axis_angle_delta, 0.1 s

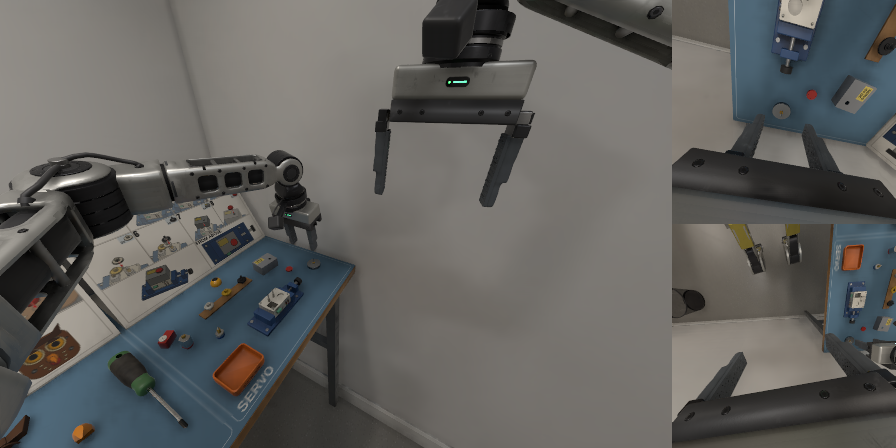R 404 -1 341, 0 0 -100, 0 100 0, 110. L 564 262 107, 20 -3 -98, 17 99 0, 53. Base. Camera 126 28 435, 83 27 -49, 31 -95 0

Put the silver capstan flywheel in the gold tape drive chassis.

right position: 0.0 0.0 0.0
left position: 2.2 -0.3 -2.9; rotation: 0.17 -0.99 -0.03 0.5
base: 0.0 0.0 0.0
